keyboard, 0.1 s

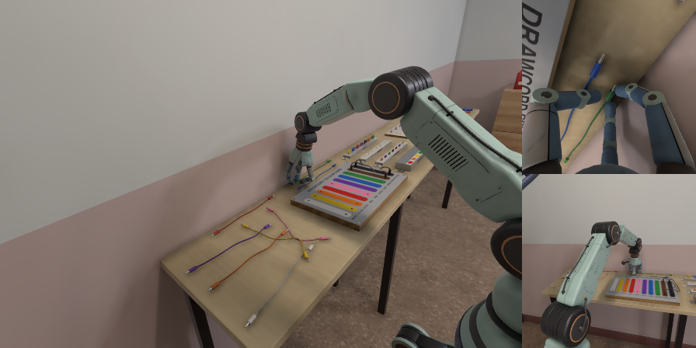R 99 481 939, -17 97 16, -69 -24 68, 23, tips 0 -20 133, 17 9 147, -15 11 147. Base. Camera 495, -4 42 91, 100 9 0

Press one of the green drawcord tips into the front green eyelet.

> d2 s2 x1 index -1 1 0 middle -1 -2 1
